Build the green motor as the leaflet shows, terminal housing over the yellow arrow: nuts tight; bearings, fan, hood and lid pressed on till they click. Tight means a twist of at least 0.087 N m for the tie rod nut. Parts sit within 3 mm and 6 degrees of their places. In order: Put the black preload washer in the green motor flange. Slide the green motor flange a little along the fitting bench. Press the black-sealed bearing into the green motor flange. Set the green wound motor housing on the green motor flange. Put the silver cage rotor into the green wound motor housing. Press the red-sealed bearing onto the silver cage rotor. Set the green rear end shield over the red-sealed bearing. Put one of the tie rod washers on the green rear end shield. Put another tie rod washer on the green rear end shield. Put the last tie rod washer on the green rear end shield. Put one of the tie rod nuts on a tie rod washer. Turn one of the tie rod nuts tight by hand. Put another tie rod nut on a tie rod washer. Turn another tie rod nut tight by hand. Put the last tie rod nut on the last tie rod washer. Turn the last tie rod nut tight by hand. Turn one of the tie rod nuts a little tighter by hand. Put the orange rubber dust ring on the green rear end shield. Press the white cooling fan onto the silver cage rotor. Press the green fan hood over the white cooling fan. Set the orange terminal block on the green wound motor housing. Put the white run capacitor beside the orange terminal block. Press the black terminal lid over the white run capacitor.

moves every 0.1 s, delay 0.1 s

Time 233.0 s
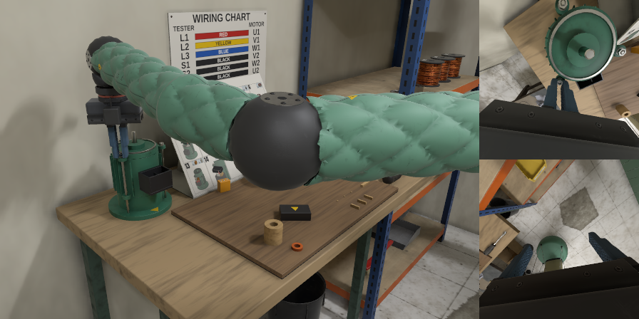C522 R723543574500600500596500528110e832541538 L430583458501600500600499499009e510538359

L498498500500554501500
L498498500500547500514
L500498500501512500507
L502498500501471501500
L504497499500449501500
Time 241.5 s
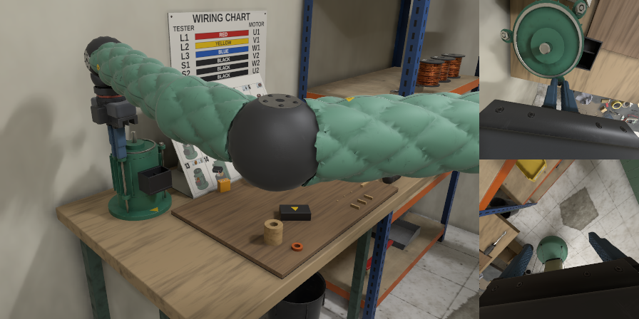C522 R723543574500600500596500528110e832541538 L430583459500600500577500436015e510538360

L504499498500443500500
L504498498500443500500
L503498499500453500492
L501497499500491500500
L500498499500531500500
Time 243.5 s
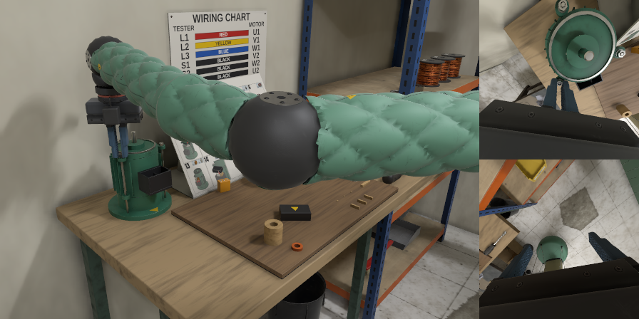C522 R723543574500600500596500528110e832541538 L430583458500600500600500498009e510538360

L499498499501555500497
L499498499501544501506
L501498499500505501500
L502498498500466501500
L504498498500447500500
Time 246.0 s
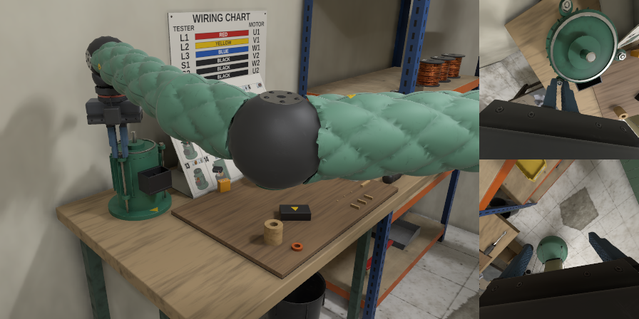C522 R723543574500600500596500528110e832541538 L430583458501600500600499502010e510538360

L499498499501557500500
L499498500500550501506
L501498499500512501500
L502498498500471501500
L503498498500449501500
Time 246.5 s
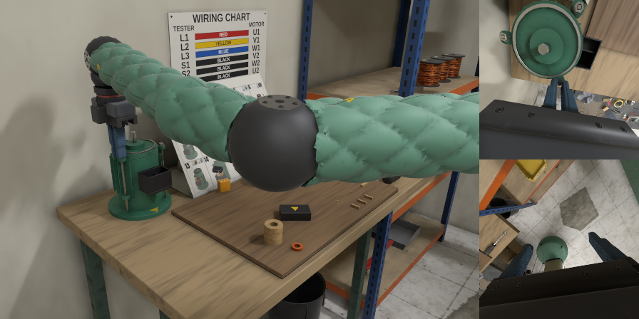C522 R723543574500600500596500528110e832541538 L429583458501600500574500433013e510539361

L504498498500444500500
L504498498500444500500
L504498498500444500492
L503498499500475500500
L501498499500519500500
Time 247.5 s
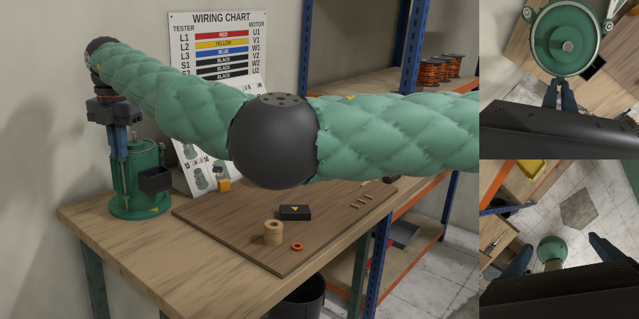C522 R723543574500600500596500528110e832541538 L430583458501600500590500456009e510538360

L500498500500526500500
hold
hold
hold
L501498498501478501506
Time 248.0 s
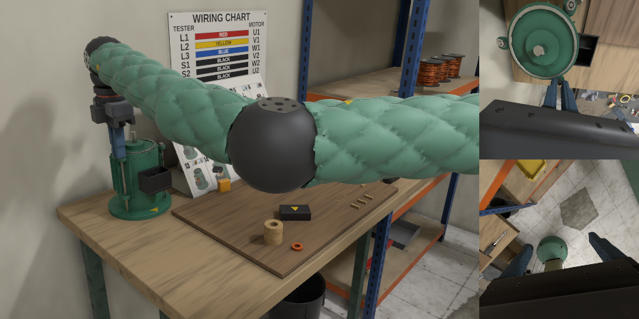C522 R723543574500600500596500528110e832541538 L429583459501600499564499423009e510540361

L502498497500456501500
L502498497500444501500
L503498498500443501500
L504497498500442500500
L505497499500446500492
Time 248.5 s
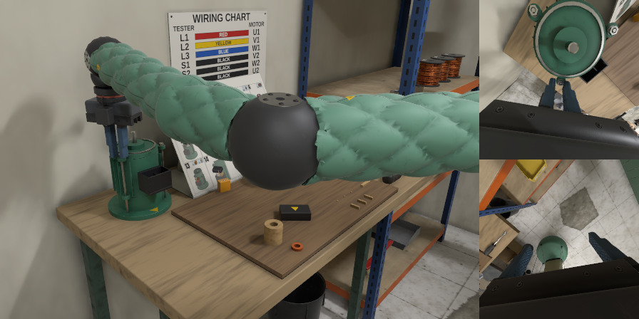C522 R723543574500600500596500528110e832541538 L429583458500600500598500482015e510538360

L503498499500476500500
L501498498500518500500
L499498498501547500500
L499498498501555500500
L499498498500557501497
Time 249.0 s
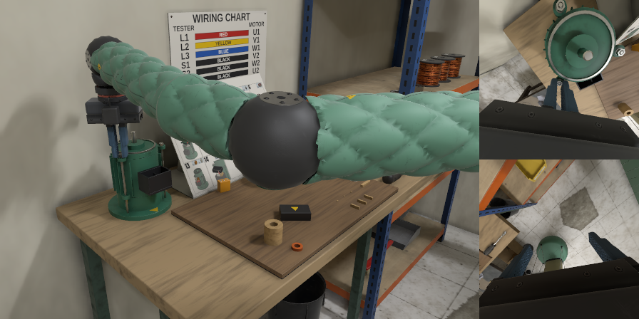C522 R723543574500600500596500528110e832541538 L430583458501600500600499495009e510538360

L499498499500556501500
L499498499500536501506
L500498498500496501500
L501498497500461501500
L504498498500447500500
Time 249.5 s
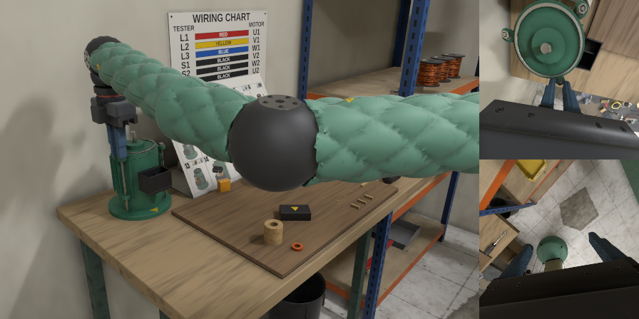C522 R723543574500600500596500528110e832541538 L429583458500600500578500437015e510539361

L505498498500444500500
L505498499500444501500
L503498498500453501492
L502497498501491500500
L500498498500532500500
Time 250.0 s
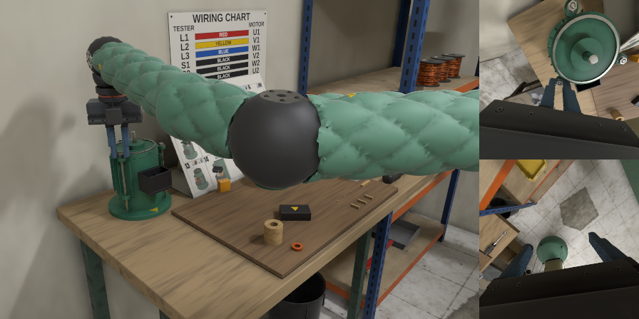C522 R723543574500600500596500528110e832541538 L430583458500600500597500525015e510537360

L499498499500553500500
L499498499500557500500
L499498500501557500497
L499498500501554500506
L500498499500522501500
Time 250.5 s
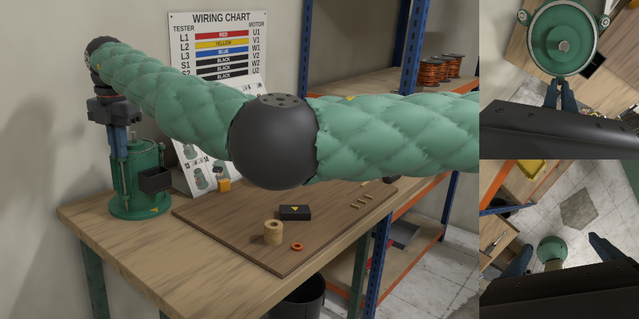C522 R723543574500600500596500528110e832541538 L430583458501600500587499450009e510539361

L502498498500480501500
L503498498500452501500
L504498498501444500500
L504498498501443500500
L504498498500443500500
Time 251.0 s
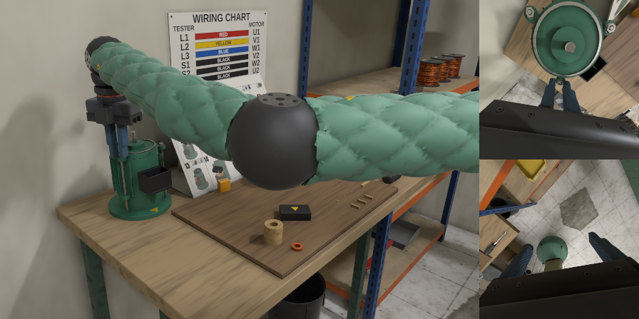C522 R723543574500600500596500528110e832541538 L430583458500600500597500477015e510538360

L503498498500468500492
L502498498500511500500
L500498498500543500500
L499498498500555500500
L499498499500556500500
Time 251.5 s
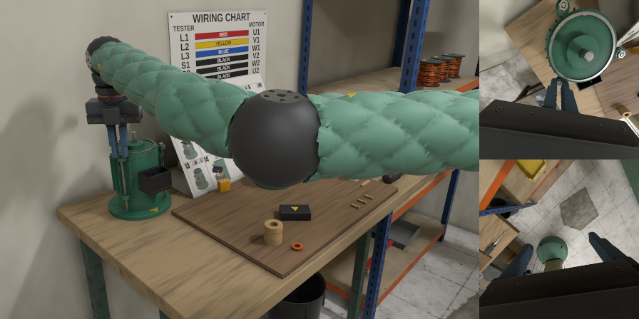C522 R723543574500600500596500528110e832541538 L430583458501600500600499498009e510537360

L499498499500557501497
L499498499501543501506
L500498498501504501500
L501498497500466501500
L502498497500447501500
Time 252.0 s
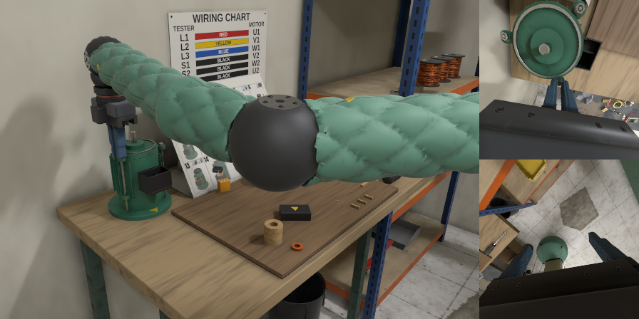C522 R723543574500600500596500528110e832541538 L429583459501600500575500434010e510539361

L504498498500443500500
L505497498500443500500
L505497499500449500492
L503498499500484501500
L501498498500526500500
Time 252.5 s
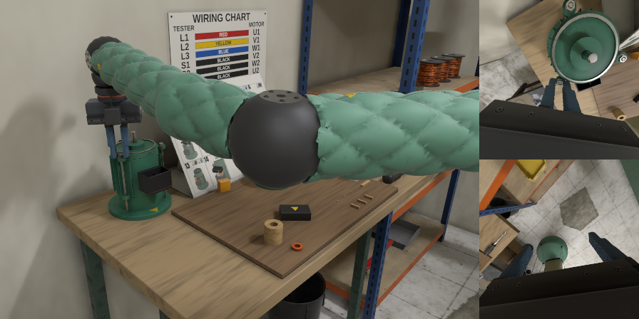C522 R723543574500600500596500528110e832541538 L430583458500600500597500523015e510537360

L499498498500550500500
L499498498501557500500
L499498499501557500497
L499498499500557500506
L500498499500529501500
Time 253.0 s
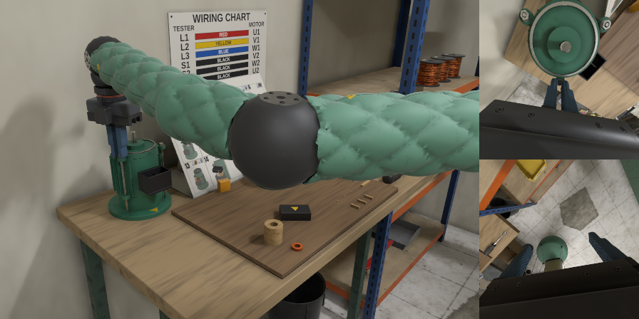C522 R723543574500600500596500528110e832541538 L430583458501600500588499453009e510538360

L501498498500486501500
L503498497500455501500
L505498498500445500500
L505498498500444500500
L504499498500444500500
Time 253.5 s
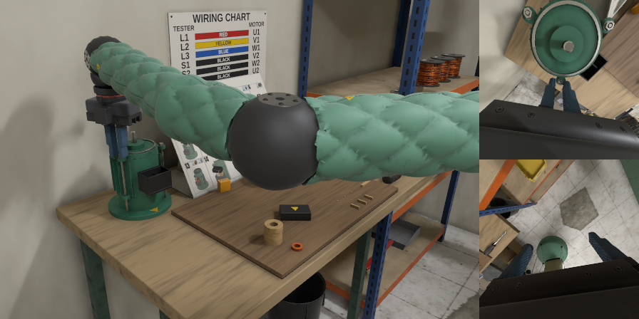C522 R723543574500600500596500528110e832541538 L430583458500600500597500474015e510538360

L503498498500461501492
L502498498500501500500
L500498498500537500500
L499498498501554500500
L499498499501557500500
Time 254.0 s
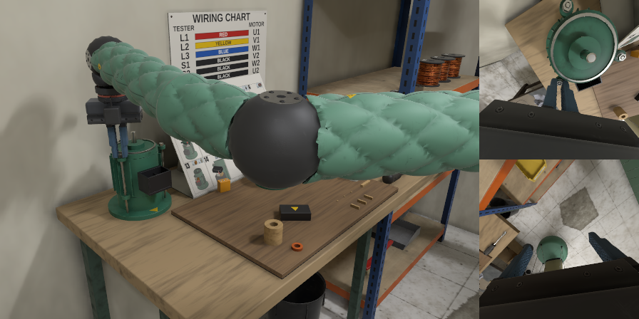C522 R723543574500600500596500528110e832541538 L430583458500600500600500503009e510538360

L499498499500558500497
L499498499500549501506
L500498499501512501500
L502498498500472501500
L503498497500449501500
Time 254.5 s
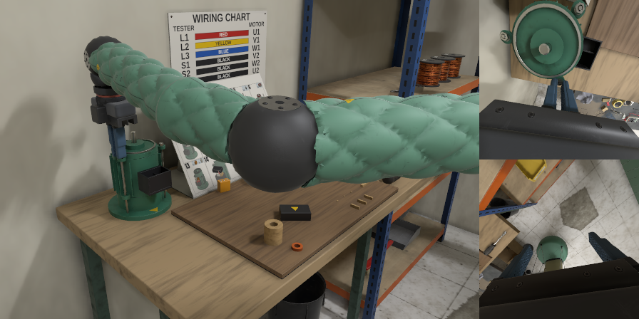C522 R723543574500600500596500528110e832541538 L429583459501600500574500433015e510539361

L504498498500445500500
L504497498500444500500
L504498498500446500492
L503498498500475501500
L501498498501519500500
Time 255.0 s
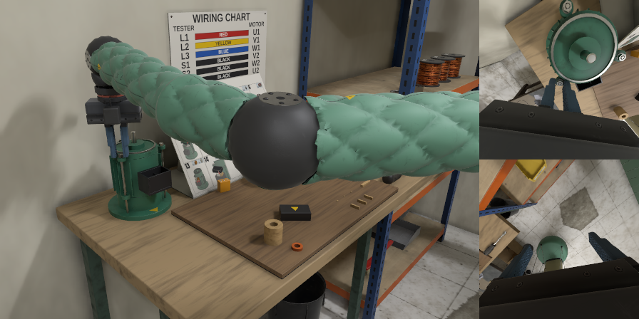C522 R723543574500600500596500528110e832541538 L430583458500600500598500521012e510538360

L500498498501548500500
L499498498500556500500
L499498498500557501497
L499498499500556501500
L499498499501547501500
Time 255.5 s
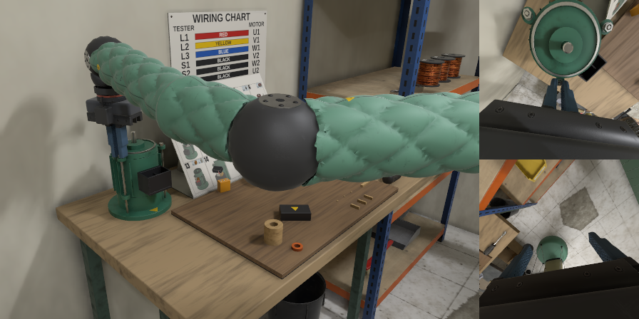C522 R723543574500600500596500528110e832541538 L430583458501600500590499456009e510539361

L500498499501525501500
L500498498500508501500
hold
hold
L501498497500477501506
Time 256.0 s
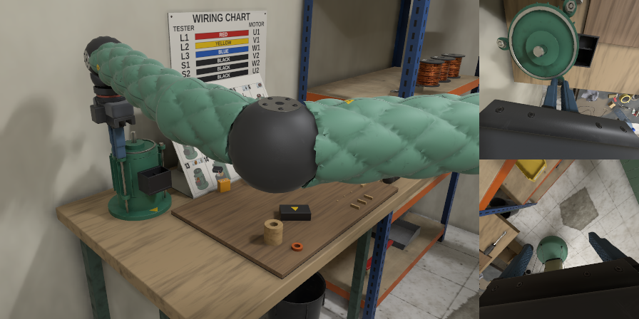C522 R723543574500600500596500528110e832541538 L429583459501600500563499423009e510540361

L501498497500455501500
L502498497500444501500
L503498497500443501500
L505498498500444500500
L505497498500445500492
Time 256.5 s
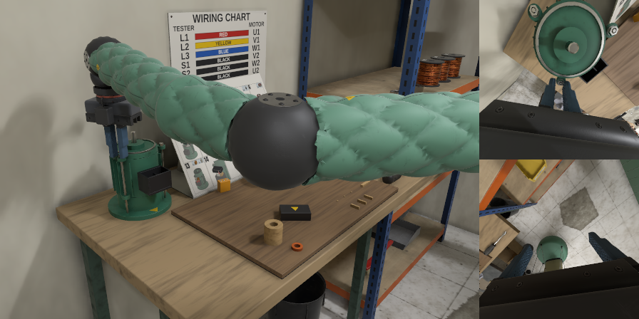C522 R723543574500600500596500528110e832541538 L429583458500600500598500481015e510538360

L503497498500476500500
L501498498500519500500
L499498498500547500500
L499498498500555500500
L499498498501557501497
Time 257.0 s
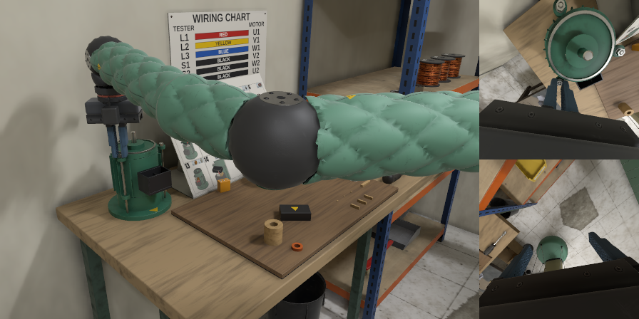C522 R723543574500600500596500528110e832541538 L430583458501600500600499495009e510538360

L499498499501557501500
L499498499500537501506
L501498498500496501500
L502498497500461501500
L503498497500446501500
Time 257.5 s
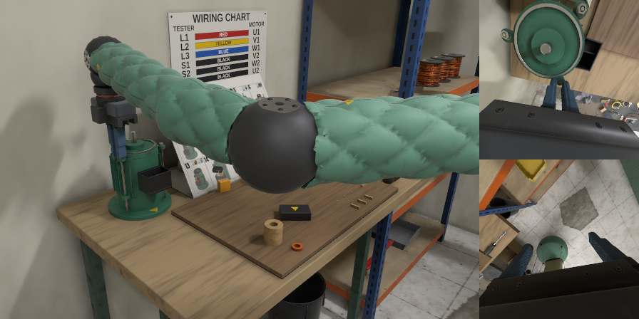C522 R723543574500600500596500528110e832541538 L429583458500600500577499437015e510540361

L504498498501444500500
L505498498501443500500
L504498498500454500492
L502498498500492500500
L501498498500532500500
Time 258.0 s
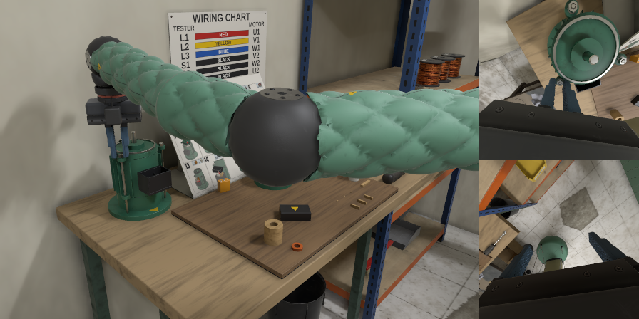C522 R723543574500600500596500528110e832541538 L430583458500600500597500524015e510537360

L499499498500553500500
L499498498500556500500
L499498499501557501497
L499498499501554501506e498513507
L500498498500521501500
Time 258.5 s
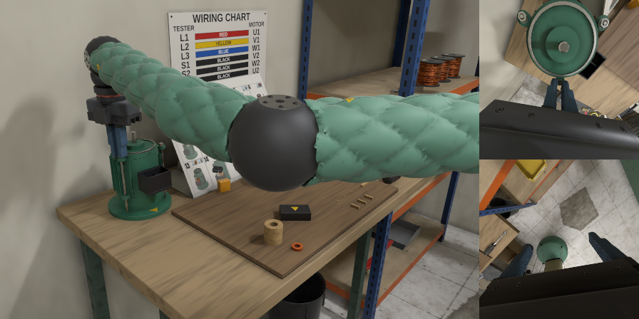C522 R723543574500600500596500528110e832541538 L430583458501600500586499449009e510539361

L501498498500479501500
L502498497500452501500
L504498497500444500500
L505498498500444500500
L505498499500444500500
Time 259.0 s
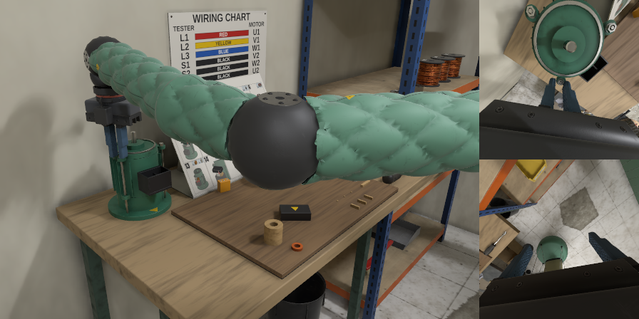C522 R723543574500600500596500528110e832541538 L429583458500600500597500477015e510538360

L503498498500468501492
L501498497500511500500
L500498497500543500500
L499498498501555500500
L499498499501557500500
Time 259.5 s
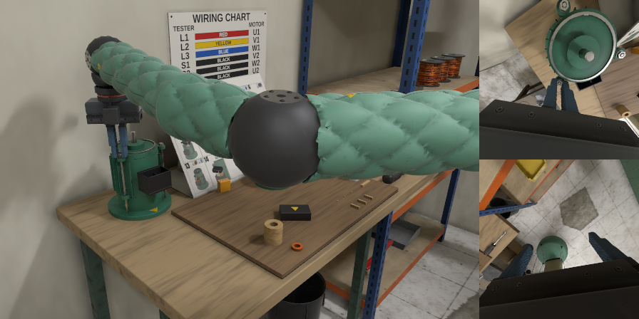C522 R723543574500600500596500528110e832541538 L430583458501600500600499499009e510538360

L499498499500557501497
L500498499500544501506
L501498498500504501500
L502498497500466501500
L503498497500447501500
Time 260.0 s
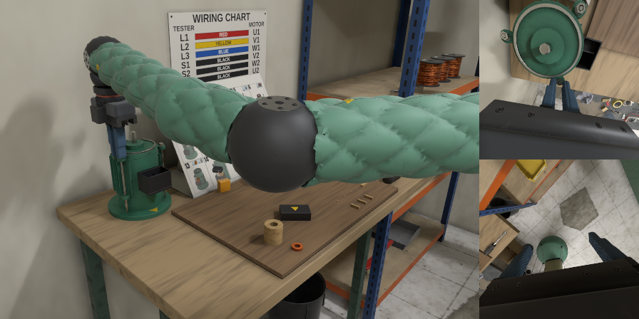C522 R723543574500600500596500528110e832541538 L429583458501600500575499434015e510539361

L505498498501445500500
L505498498501444500500
L504498498500448500492
L502498498500484500500
L501498498500525500500
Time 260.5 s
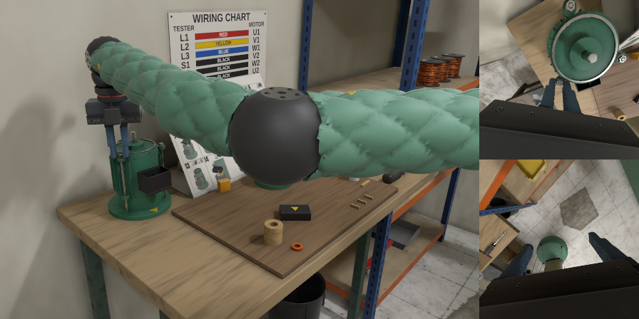C522 R723543574500600500596500528110e832541538 L430583458500600500597500523011e510537360

L500498498500550500500
L499498498500557500500
L499498499501558500497
L499498499501556501506
L500498499501529501500
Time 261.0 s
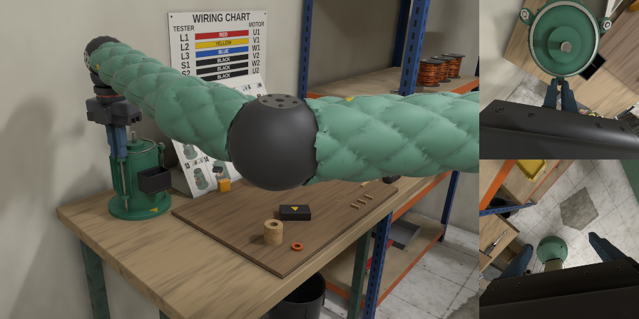C522 R723543574500600500596500528110e832541538 L429583458501600500588499453009e510539361

L501498498500486501500
L503498497500456501500
L504498497500446501500
L505497497500444500500
L505498498500443500500
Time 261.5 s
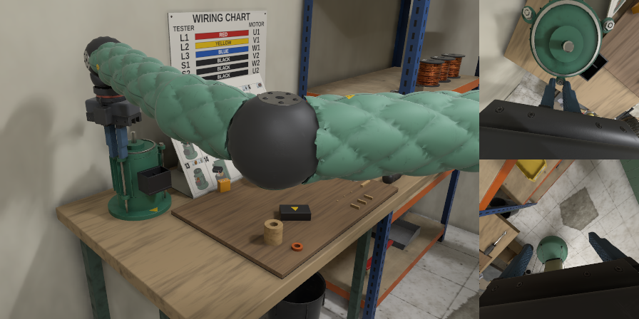C522 R723543574500600500596500528110e832541538 L429583458500600500596500473015e510537360

L504498498500459500492
L502498498500500500500
L500498498501538500500
L500498498501554500500
L499498498500557501500
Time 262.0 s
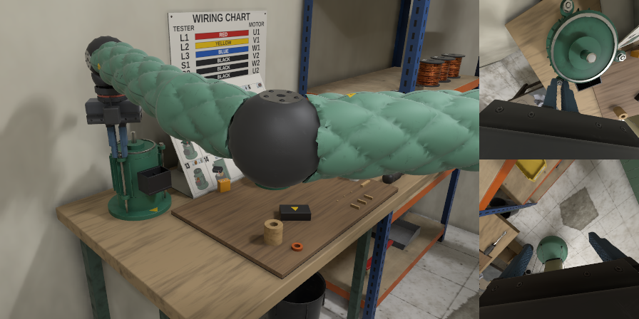C522 R723543574500600500596500528110e832541538 L430583458501600500600499503009e510537360

L499498499500557501497
L500498499500549500506
L501498499501513500500
L502498498501471501500
L503498497500449501500
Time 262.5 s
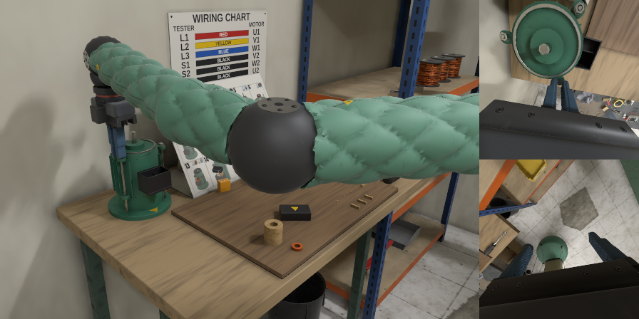C522 R723543574500600500596500528110e832541538 L429583459501600500574499432015e510540361

L505498497500444500500
L505498498500444500500
L504498498500444500492
L503499498500474500500
L501499497500517500500
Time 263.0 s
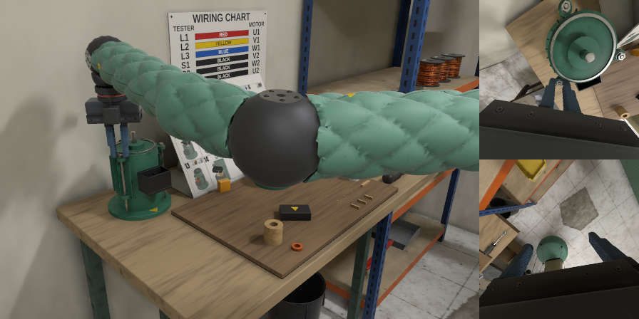C522 R723543574500600500596500528110e832541538 L430583459500600500598500520015e510537360

L500498497500547500500
L500498498500555500500
L501498499500556501500
L500498499501556501500e498513508
L500498499501546501500
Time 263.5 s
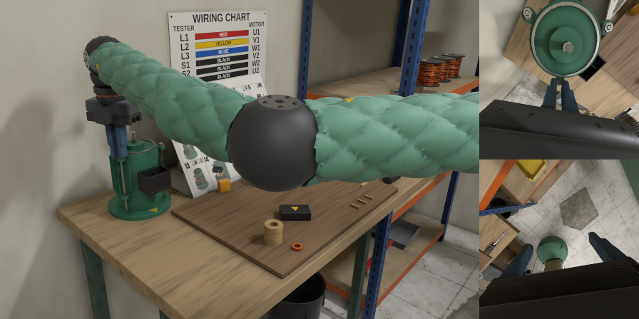C522 R723543574500600500596500528110e832541538 L429583458501600500590499456010e510539361

L500499498500525500497
L501498498500508501500
hold
hold
hold
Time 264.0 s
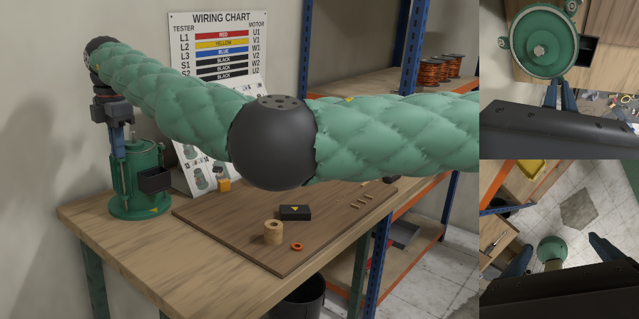C522 R723543574500600500596500528110e832541538 L429583459500600500564500423009e510539361

L502498498500500500500
hold
hold
hold
L502498498500500501506
hold
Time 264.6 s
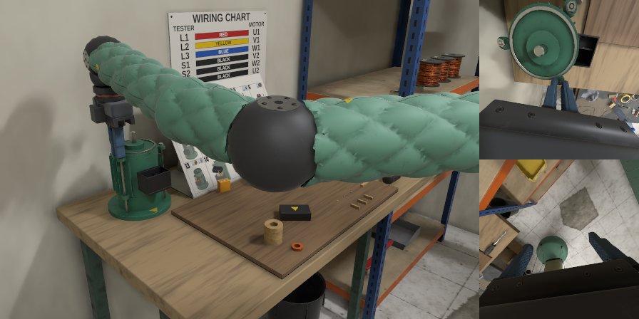C522 R723543574500600500596500528110e832541538 L429583459501600500563499423009e510539361

hold
hold
L502498498500493500500
L502498497500475500500
L502499497500458500500
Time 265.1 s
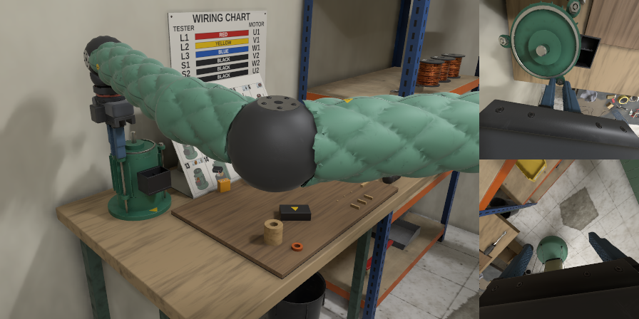C522 R723543574500600500596500528110e832541537 L429583459500600500569499427015e510539361

L503498496500450501500
L504498497500448501500
L504497497501449500500
L504499498501455500500
L503499498500473500500
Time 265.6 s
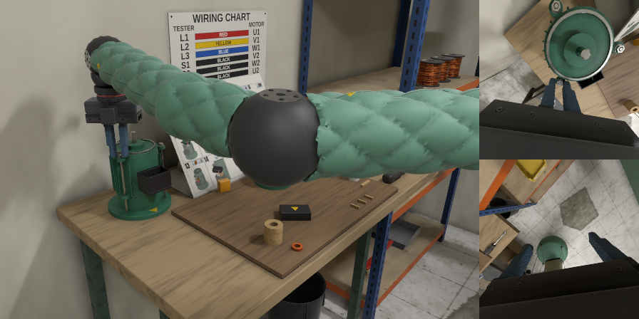C522 R723543574500600500596500528110e832541537 L430583458500600500600500506015e510537360

L503498498500490500485
L502498498
hold
hold
L501498497500503500500
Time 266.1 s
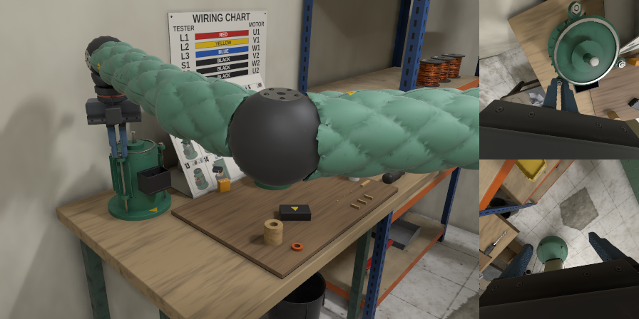C522 R723543574500600500596500528110e832541538 L430583459500600500598500522009e510537360

L501498497500514500500
L501498497500524501500
L500498497500529501500
L500498497500530501500
L500498497500530501500
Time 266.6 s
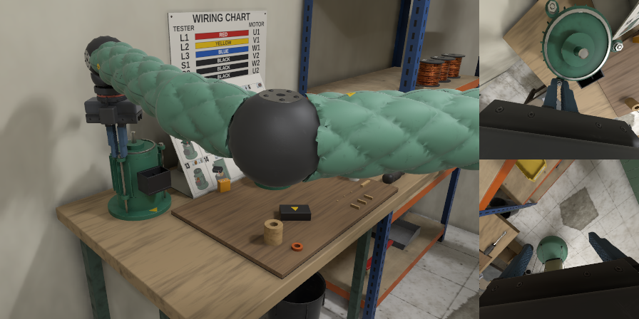C522 R723543574500600500596500528110e832541538 L430583459501600500599499490009e510537360

L500498498500531501500
L499498498500531501500
L499498498500528501500
L499498498500521501500
L499498498500514501500
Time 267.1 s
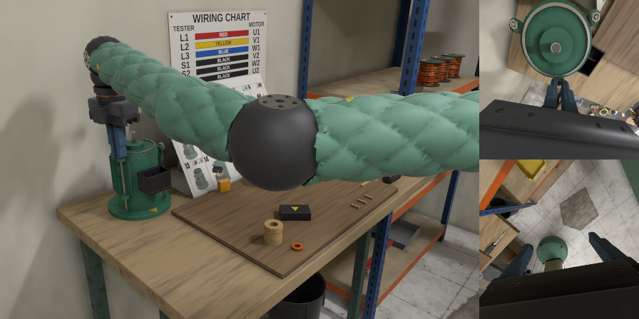C522 R723543574500600500596500528110e832541538 L429583459501600500582499443009e510539361

L499498498500511501500
L499498498501510501500
L499498498501510501500
L499498498500509502500
L499498498500506502500
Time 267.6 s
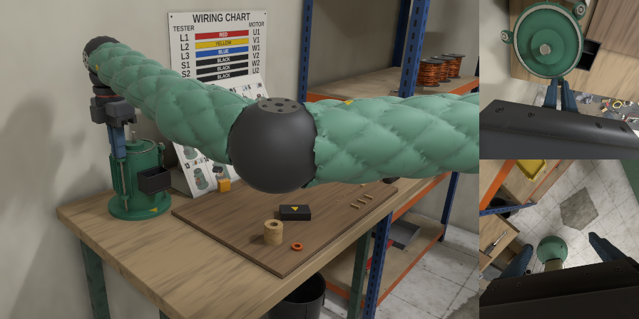C522 R723543574500600500596500528110e832541538 L429583459502600500570499429009e510540362

hold
hold
L502499498500500500500
hold
hold
hold
